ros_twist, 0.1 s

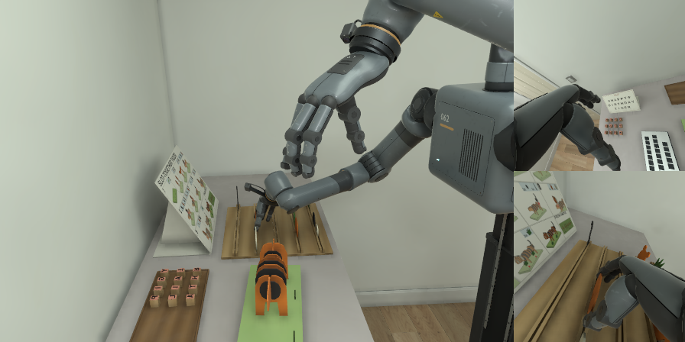R 570 -416 54, 33 -4 -94, -21 -98 -3, 74, tips 17 4 124, 28 92 125, 6 96 125, -17 91 121. L 539 333 533, 0 0 -100, -91 -42 0, 96, tips 17 13 122, 29 -106 123, 6 -107 125, -18 -107 121. Base. Camera 686 844 701, -9 -94 -34, -99 11 -4

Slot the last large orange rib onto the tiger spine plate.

right_twist: {linear: {x: 0.000, y: 0.001, z: 0.129}, angular: {x: 0.00, y: 0.00, z: 0.00}}
right_gripper: {position: 0.077}
right_thumb: {thumb_x: 0.000, thumb_y: 0.000, thumb_z: 0.000}
right_index: {index_x: 0.000, index_y: 0.000, index_z: 0.000}
right_middle: {middle_x: 0.000, middle_y: 0.000, middle_z: 0.000}
right_ring: {ring_x: 0.000, ring_y: 0.000, ring_z: 0.000}
left_twist: {linear: {x: 0.000, y: 0.000, z: 0.000}, angular: {x: 0.00, y: 0.00, z: 0.00}}
left_gripper: {position: 0.096}
left_thumb: {thumb_x: 0.000, thumb_y: 0.000, thumb_z: 0.000}
left_index: {index_x: 0.000, index_y: 0.000, index_z: 0.000}
left_middle: {middle_x: 0.000, middle_y: 0.000, middle_z: 0.000}
left_ring: {ring_x: 0.000, ring_y: 0.000, ring_z: 0.000}
cmd_vel: {linear: {x: 0.000, y: 0.000}, angular: {z: 0.00}}
